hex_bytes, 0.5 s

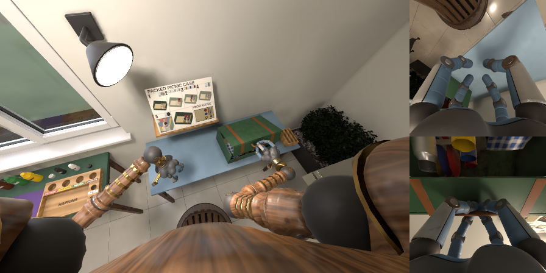R 409 889 506, -30 31 90, -74 -67 -1, 0, tips 0 -11 174, 8 2 173, 1 7 172, -11 -2 172. L -191 859 274, 18 98 2, -91 17 -37, 40, tips 0 30 179, 29 0 179, 0 -29 179, -29 0 179. Base. Camera 1146, 0 84 54, 100 0 0

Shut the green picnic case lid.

96F68E83E77C798802FFF80079384C8998018757FD89987477B7FE871800800800800800800CBB800800800800800800800800800800800800800800800
